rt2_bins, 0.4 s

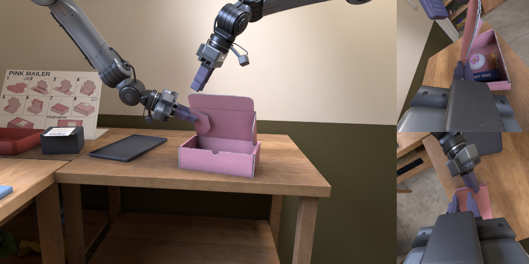R 237 117 1052, 2 47 -88, 100 -5 0, 22. L 278 140 948, 25 -90 -36, -76 4 -65, 5. Base. Camera -635 -127 1130, 94 26 -24, 27 -96 2

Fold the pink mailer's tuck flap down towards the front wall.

0 108 127 109 128 123 134 255 128 128 128 128 128 128 255 128 128 128
